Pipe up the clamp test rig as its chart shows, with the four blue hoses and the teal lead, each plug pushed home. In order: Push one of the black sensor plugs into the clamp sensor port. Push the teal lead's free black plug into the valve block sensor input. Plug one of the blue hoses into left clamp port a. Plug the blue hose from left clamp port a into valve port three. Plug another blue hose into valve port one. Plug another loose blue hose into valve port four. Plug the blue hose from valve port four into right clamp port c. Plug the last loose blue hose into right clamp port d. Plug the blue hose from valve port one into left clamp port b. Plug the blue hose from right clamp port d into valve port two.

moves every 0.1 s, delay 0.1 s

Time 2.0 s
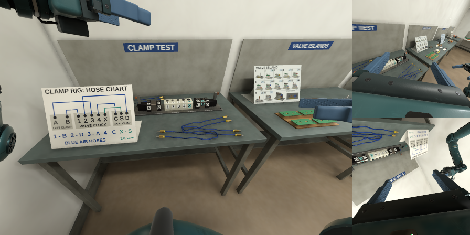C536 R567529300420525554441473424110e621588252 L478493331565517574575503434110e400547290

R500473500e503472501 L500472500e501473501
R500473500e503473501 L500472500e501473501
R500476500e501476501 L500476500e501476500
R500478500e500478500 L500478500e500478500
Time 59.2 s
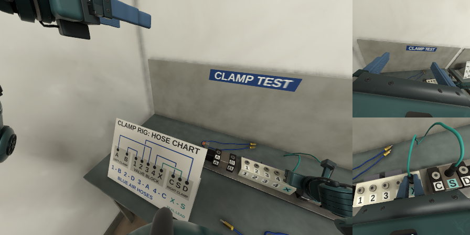C536 R624622318532567567590499457013e637536233 L478494331565517574575503434110e400546290

R500501501496500502500
R500500501496500502500
hold
hold
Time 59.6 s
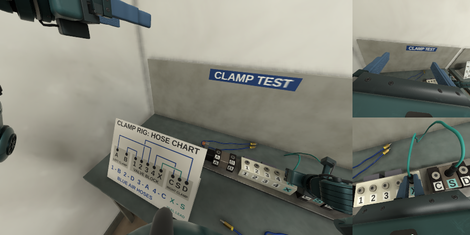C536 R624621318531571564590500457013e637536232 L478494331565517574575503434110e400546290

hold
R500500500500500500511
R500501501
hold
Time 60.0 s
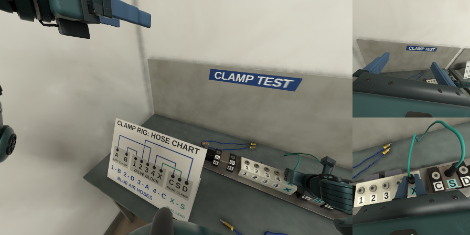C536 R624621318531571564590500457023e637536232 L478494331565517574575503434110e400546290

R500500499
R499498497
R497494494
R495487489
